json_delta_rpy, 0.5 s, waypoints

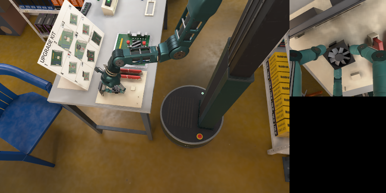R 480 156 23, 0 0 -100, -79 -61 0, 54, tips 0 -35 152, 30 17 152, -31 18 152. Base. Camera 158 593 968, 15 -39 -91, -98 -18 -9

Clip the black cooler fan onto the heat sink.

{"arm": {"position": {"x": 0.0, "y": 0.0, "z": 2.0}, "rotation": {"roll": 0.5, "pitch": 0.2, "yaw": 0.1}, "grip": 0.25, "thumb": {"thumb_x": 0.0, "thumb_y": 34.0, "thumb_z": -16.0}, "index": {"index_x": -36.9, "index_y": -21.1, "index_z": -21.7}, "middle": {"middle_x": 40.0, "middle_y": -23.0, "middle_z": -25.0}}}
